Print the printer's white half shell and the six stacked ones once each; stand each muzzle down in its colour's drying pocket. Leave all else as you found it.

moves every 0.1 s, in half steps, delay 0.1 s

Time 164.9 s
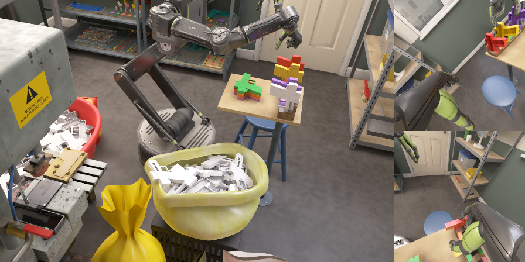C540 R612687625475593527585507553036t515512624i515582626m506544574r490540566l479539560e537666589 L608680715500600500412499548096t515512623i521394624m504394625r487393622l472396602e565660794

R427510478529454464500
R428522476525458459500
R428536474520462451500
R428548474512466450500
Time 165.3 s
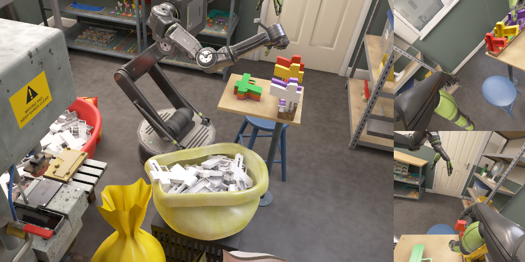C540 R598690621491592539560473576036t515512624i515582626m506544574r490540566l479539560e524683578 L608680715500600500412499548096t515512623i521394624m504394625r487393622l472396602e565660794

R432556473503474447500
R439562473488486450500
R448568471470498454500
R461562474460510463500
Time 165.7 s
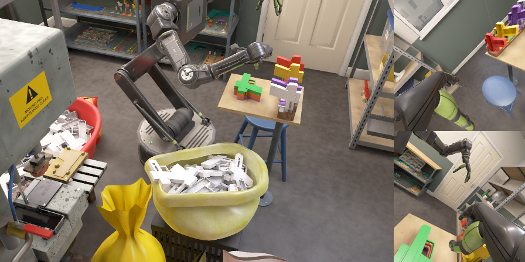C540 R585703614521591536533458584036t515512624i515582626m506544574r490540566l479539560e506701572 L607680715500600500412499548096t515512623i521394624m504394625r487393622l472396602e565660794

R473554477452518476500
R484544480448524485500
R490540481447528491500
R493530486458522494500
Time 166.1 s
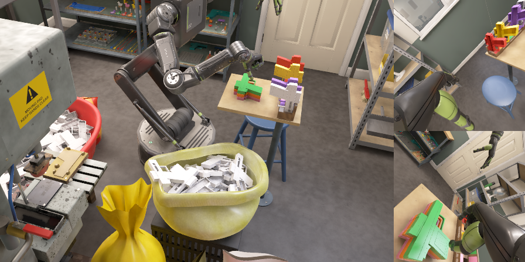C540 R581715608540592498541485590036t515512624i515582626m506544574r490540566l479539560e491705567 L607680715500600500412499548096t515512623i521394624m504394625r487393622l472396602e565660794

R494518490472516495500
R498508493484508496500
R499502498
hold
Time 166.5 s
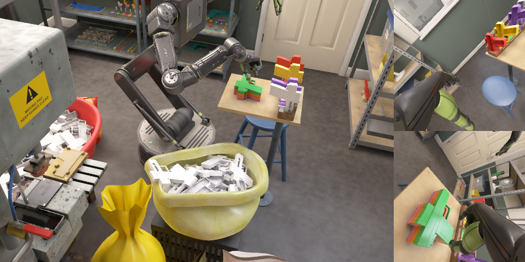C540 R581718605541588477550500587036t515512624i515582626m506544574r490540566l479539560e488704566 L607680715500600500412499548096t515512623i521394624m504394625r487393622l472396602e565660794

R498498500
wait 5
R498500500
hold
R498500500
hold
hold
R503508497t500497500i500503500
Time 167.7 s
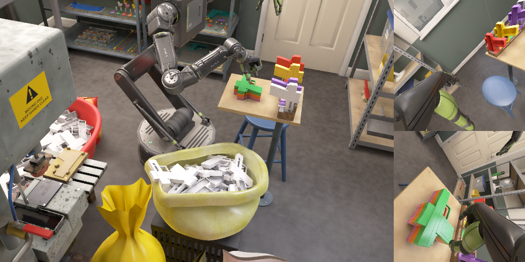C540 R581719605541588477549500587036t515512624i515582626m506544574r490540566l479539560e488704566 L607680715500600500412499548096t515512623i521394624m504394625r487393622l472396602e565660794

R508520494
R515534489500500502500
R518544486
R518544486
